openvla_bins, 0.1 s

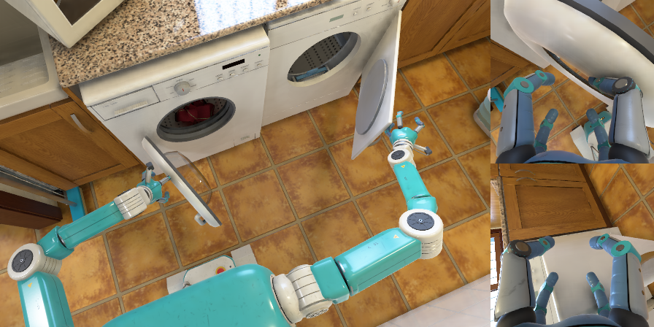R 576 -148 1118, 36 -68 64, -77 17 62, 66, tips 0 -40 123, 39 0 123, 0 39 123, -39 0 123. L -297 72 1069, 10 -19 98, 82 -54 -19, 64, tips 0 38 123, 39 0 123, 0 -40 123, -40 0 123. Camera 1701, 0 -30 -95

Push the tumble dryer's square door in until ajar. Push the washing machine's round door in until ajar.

115 126 130 128 128 128 134 128 128 128 128 128 128 128 128 128 128 128 128 135 122 130 132 128 125 134 128 128 128 128 128 128 128 128 128 128 128 128
